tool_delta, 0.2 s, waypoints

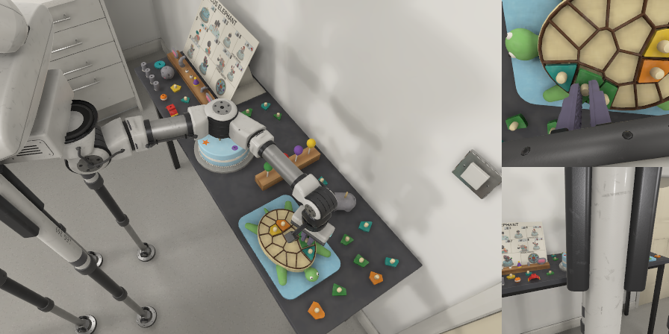R 171 984 410, 0 100 -1, -77 0 63, 11. Base. Camera 1828, 0 83 56, 100 0 0

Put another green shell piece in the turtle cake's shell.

R500500509500500499515 B500500500
